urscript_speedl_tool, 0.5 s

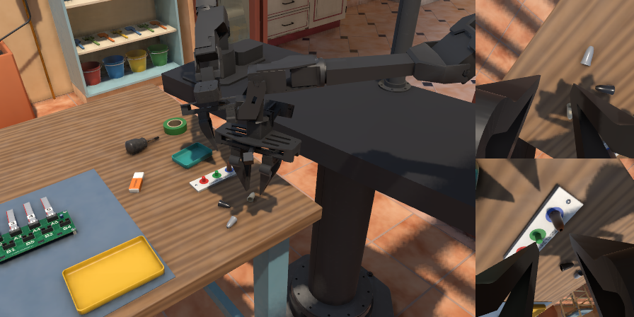R -53 509 790, 12 90 -43, 99 -14 -2, 27. L 14 484 609, -3 99 -10, -87 2 50, 27. Camera 575, -2 57 82, 100 4 0

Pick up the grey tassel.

speedl(in_tool([-0.008, -0.090, -0.060, -0.40, 0.19, 1.63]), a=5) # right
rq_move(150) # right
speedl(in_tool([-0.007, 0.045, 0.058, -0.06, 0.46, -0.03]), a=5) # left
rq_move(151) # left
